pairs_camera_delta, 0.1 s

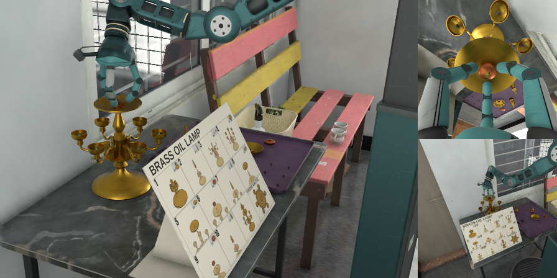R -236 -107 1384, -3 92 40, 16 -39 91, 39, tips 0 -28 152, 24 14 152, -24 14 152. Base. Camera 718, 3 -92 -40

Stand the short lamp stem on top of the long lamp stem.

position x=+22 y=-20 z=+6 rotation rx=-0.5 ry=+3.6 rz=+1.8 grip=+3 thumb thumb_x=+0 thumb_y=-2 thumb_z=+0 index index_x=+1 index_y=+0 index_z=+0 middle middle_x=-2 middle_y=+1 middle_z=+0 | base forward=+0 left=+0 turn_left=+0.0
